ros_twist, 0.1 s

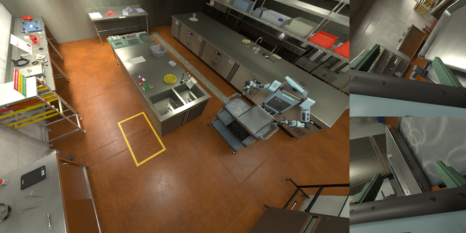R 224 -517 1060, 77 42 -48, -38 -30 -87, 110. L 480 107 1086, 75 -66 5, -20 -30 -93, 110. Base. Camera 2284 -545 2506, -45 -31 -84, -67 73 8

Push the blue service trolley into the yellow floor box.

right_twist: {linear: {x: -0.003, y: -0.072, z: -0.013}, angular: {x: -0.75, y: -0.05, z: 0.21}}
right_gripper: {position: 0.110}
left_twist: {linear: {x: 0.002, y: 0.080, z: -0.035}, angular: {x: -0.42, y: 0.99, z: 0.60}}
left_gripper: {position: 0.110}
cmd_vel: {linear: {x: 0.000, y: 0.000}, angular: {z: 0.00}}
